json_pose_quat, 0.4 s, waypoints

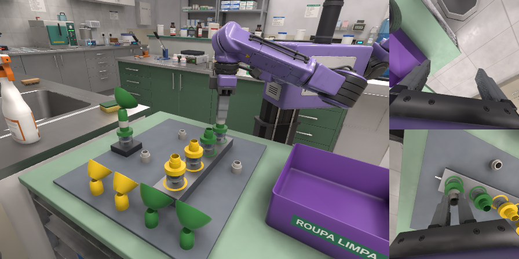R 234 -454 137, 0 -1 -100, 99 -16 0, 20. L 422 21 283, 0 0 -100, 0 100 0, 94. Base. Camera 810 -666 371, -88 19 -44, 20 98 4
{"right": {"position": [0.234, -0.454, 0.137], "rotation": [0.003, 0.762, 0.647, -0.002], "gripper": 0.020}, "left": {"position": [0.422, 0.021, 0.283], "rotation": [0.001, 0.000, 1.000, -0.002], "gripper": 0.094}, "base": [0.000, 0.000, 0.000]}

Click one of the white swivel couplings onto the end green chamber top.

{"right": {"position": [0.236, -0.456, 0.125], "rotation": [-0.002, 0.761, 0.648, -0.001], "gripper": 0.000}, "left": {"position": [0.423, 0.018, 0.282], "rotation": [0.000, 0.000, 1.000, 0.000]}, "base": [0.001, 0.000, 0.000]}
